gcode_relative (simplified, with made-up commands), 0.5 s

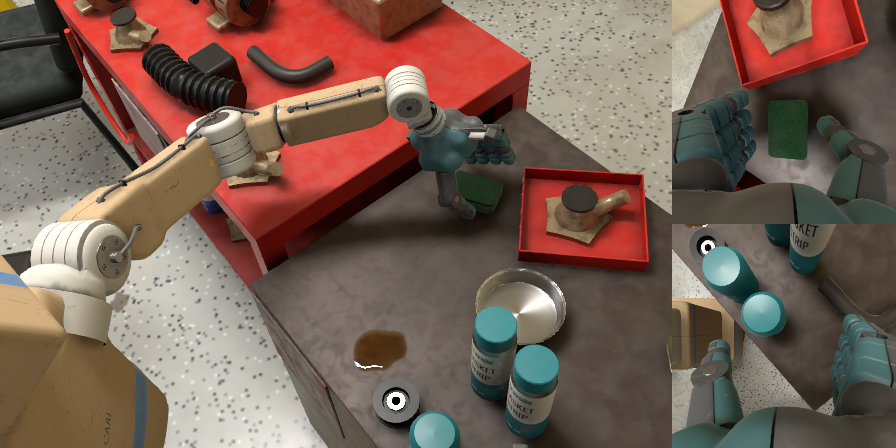R 626 10 111, -3 39 -92, 100 1 -3, 156, tips 0 -96 181, 43 93 184, 14 93 184, -14 93 184, -43 93 184. L 589 655 53, 46 2 -89, -33 -92 -20, 98, tips 0 64 180, 43 -60 184, 14 -60 184, -14 -60 184, -43 -60 184. Camera 561 -241 1136, -17 58 -80, 98 11 -13

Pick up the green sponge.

T1 G91 G1 X0.0 Y0.1 Z0.0
T2 G91 G1 X-0.3 Y0.5 Z-8.7 A0.0 B0.0 C0.0 S56.1
T2 M100 (thumb) 0.0 -15.1 0.0
T2 M100 (index) 0.0 17.6 0.1
T2 M100 (middle) 0.0 17.6 0.1
T2 M100 (ring) 0.0 17.6 0.1
T2 M100 (little) 0.0 17.6 0.1
